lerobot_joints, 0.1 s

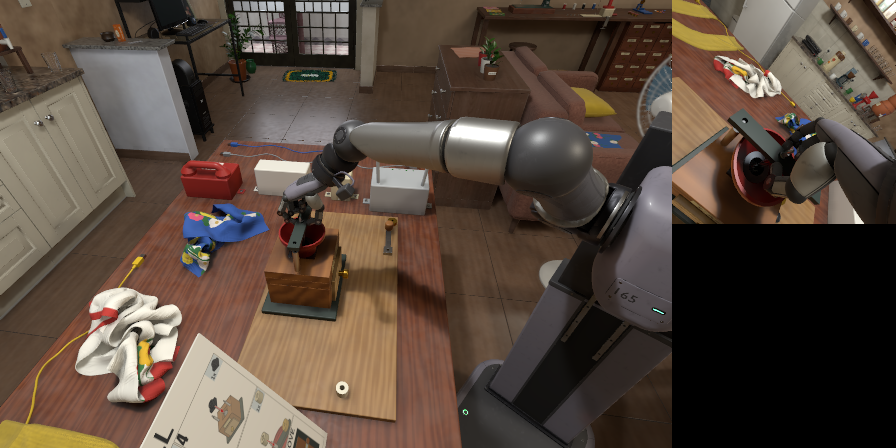R joints 129 -1 -78 104 89 -50 -55, 384 -530 1048, 8 5 -100, 59 -81 1, 11, tips 14 22 91, 15 53 92, 5 38 52, -8 36 47. Torso joints 752. Base. Camera 713 -104 1501, -54 -54 -65, -70 72 -1
{"j1.pos": 128.6, "j2.pos": -1.1, "j3.pos": -77.7, "j4.pos": 104.3, "j5.pos": 88.9, "j6.pos": -49.8, "j7.pos": -55.0, "grip.pos": 13, "thumb_x.pos": 14.1, "thumb_y.pos": 22.5, "thumb_z.pos": 90.8, "index_x.pos": 15.0, "index_y.pos": 52.8, "index_z.pos": 91.7, "middle_x.pos": 5.2, "middle_y.pos": 38.4, "middle_z.pos": 52.4, "ring_x.pos": -8.5, "ring_y.pos": 36.4, "ring_z.pos": 46.9, "t1.pos": 751.7, "forward.pos": 0.0, "left.pos": 0.0, "turn_left.pos": 0.0}

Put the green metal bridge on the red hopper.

{"j1.pos": 128.7, "j2.pos": -1.2, "j3.pos": -77.7, "j4.pos": 104.3, "j5.pos": 88.8, "j6.pos": -49.9, "j7.pos": -55.1, "grip.pos": 0, "thumb_x.pos": 13.8, "thumb_y.pos": 24.5, "thumb_z.pos": 89.3, "index_x.pos": 16.0, "index_y.pos": 46.8, "index_z.pos": 88.9, "middle_x.pos": 5.2, "middle_y.pos": 38.4, "middle_z.pos": 52.3, "ring_x.pos": -8.5, "ring_y.pos": 36.5, "ring_z.pos": 46.9, "t1.pos": 751.8, "forward.pos": 0.0, "left.pos": 0.0, "turn_left.pos": 0.0}
